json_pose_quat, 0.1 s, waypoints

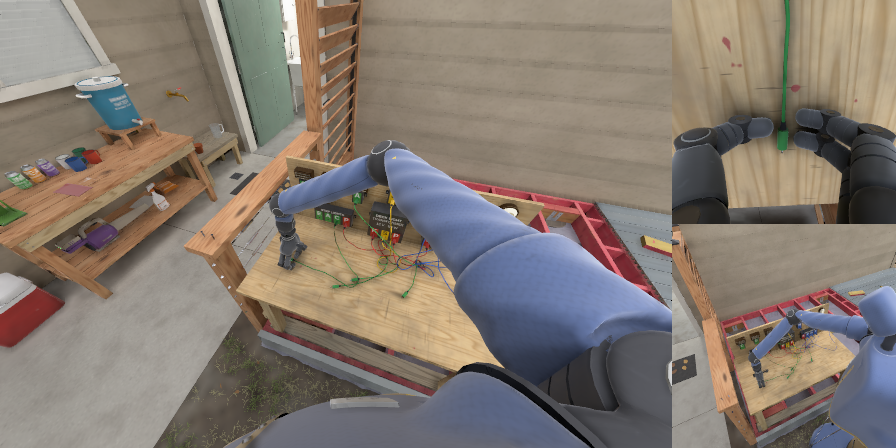R 795 46 4, 0 1 -100, -78 63 1, 25, tips 0 -24 158, 15 23 160, -15 23 160. Camera 139 -21 912, 68 -15 -72, -21 -98 0
{"arm": {"position": [0.795, 0.046, 0.004], "rotation": [0.002, -0.433, 0.901, 0.005], "gripper": 0.025, "thumb": [0.000, -0.024, 0.158], "index": [0.015, 0.023, 0.160], "middle": [-0.015, 0.023, 0.160]}}

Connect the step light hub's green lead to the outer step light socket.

{"arm": {"position": [0.794, 0.046, 0.002], "rotation": [0.004, -0.431, 0.902, 0.003], "gripper": 0.026}}
